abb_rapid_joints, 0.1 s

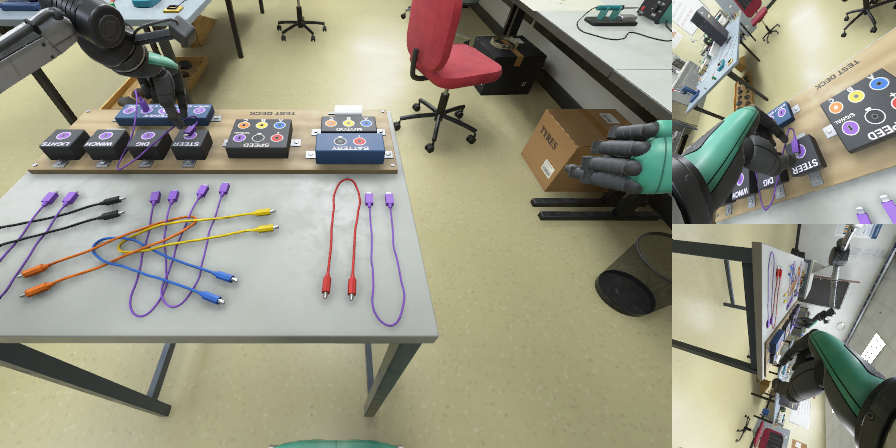R joints 126 102 -115 112 139 -53 -133, 484 -342 133, 80 21 -56, -26 97 0, 12, tips 15 27 124, 15 66 125, 7 43 74, -10 40 66, -21 39 60. L joints 87 47 -68 76 58 -69 33, 687 296 88, -1 1 -100, -100 -9 0, 9, tips 15 -30 125, 15 -64 125, 6 -44 74, -10 -40 66, -21 -39 59. Torso joints 198. Base. Head 0 40. Camera 162 0 399, 64 0 -77, 0 -100 0
T_ROB_R: MoveAbsJ [126.4,102.4,-115.0,111.8,139.0,-53.5,-132.6], vmax, fine, tool0;
T_ROB_R: g_MoveTo 12.4;
T_ROB_R: Set_thumb [14.9,27.1,124.1];
T_ROB_R: Set_index [15.5,65.6,125.1];
T_ROB_R: Set_middle [6.6,43.3,74.0];
T_ROB_R: Set_ring [-9.7,40.4,66.1];
T_ROB_R: Set_little [-21.0,38.6,59.7];
T_ROB_L: MoveAbsJ [87.4,47.0,-67.8,75.8,58.1,-68.9,33.0], vmax, fine, tool0;
T_ROB_L: g_MoveTo 9.0;
T_ROB_L: Set_thumb [15.1,-29.7,124.8];
T_ROB_L: Set_index [15.1,-63.8,125.2];
T_ROB_L: Set_middle [6.5,-43.7,73.9];
T_ROB_L: Set_ring [-9.7,-39.9,65.7];
T_ROB_L: Set_little [-21.2,-39.0,59.5];
Set_torso [197.8];
Set_base [0.0,0.0,0.0];
Set_head [0.0,39.9];

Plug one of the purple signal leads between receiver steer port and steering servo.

T_ROB_R: Set_thumb [15.0,27.0,124.1];
T_ROB_R: Set_index [15.4,65.8,125.0];
T_ROB_R: Set_middle [5.7,43.4,73.8];
T_ROB_R: Set_ring [-9.7,39.9,66.5];
T_ROB_R: Set_little [-20.7,38.6,59.7];
T_ROB_L: MoveAbsJ [87.6,46.9,-67.7,75.7,58.2,-69.0,32.9], vmax, fine, tool0;
T_ROB_L: g_MoveTo 9.2;
T_ROB_L: Set_thumb [15.1,-28.8,124.8];
T_ROB_L: Set_index [14.8,-63.7,125.1];
T_ROB_L: Set_middle [6.4,-43.7,74.0];
T_ROB_L: Set_ring [-9.8,-40.0,65.6];
T_ROB_L: Set_little [-21.0,-39.0,59.4];
Set_head [0.2,39.8];
